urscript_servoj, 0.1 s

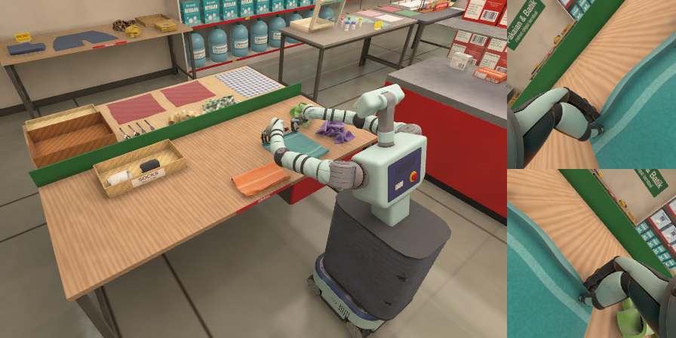R joints 91 30 -60 51 68 -71 64, 766 -103 765, 1 0 -100, 100 1 1, 7, tips 13 27 105, 18 46 106, 4 46 106. L joints 88 32 -56 55 66 -73 64, 763 121 765, 1 0 -100, -100 0 -1, 8, tips 12 -26 105, 18 -46 106, 4 -47 106. Torso joints 111. Base. Camera -420 1055 1814, 63 -44 -64, -58 -82 0
servoj([1.5900, 0.5272, -1.0386, 0.8939, 1.1924, -1.2423, 1.1114]) # right
rq_move(234) # right
set_thumb([0.013, 0.027, 0.105]) # right
set_index([0.018, 0.046, 0.106]) # right
set_middle([0.004, 0.046, 0.106]) # right
servoj([1.5394, 0.5651, -0.9689, 0.9597, 1.1533, -1.2816, 1.1198]) # left
rq_move(231) # left
set_thumb([0.012, -0.026, 0.105]) # left
set_index([0.018, -0.046, 0.106]) # left
set_middle([0.004, -0.047, 0.106]) # left
set_torso([0.111])
set_base([0.000, 0.000, 0.0000])

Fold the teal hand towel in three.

servoj([1.5828, 0.5343, -1.0398, 0.9113, 1.1912, -1.2484, 1.1216]) # right
rq_move(255) # right
set_thumb([0.013, 0.033, 0.105]) # right
set_index([0.018, 0.039, 0.104]) # right
set_middle([0.004, 0.040, 0.106]) # right
servoj([1.5331, 0.5669, -0.9690, 0.9677, 1.1571, -1.2880, 1.1251]) # left
rq_move(255) # left
set_thumb([0.012, -0.032, 0.105]) # left
set_index([0.018, -0.040, 0.106]) # left
set_middle([0.004, -0.041, 0.106]) # left
set_base([0.000, 0.000, 0.0001])
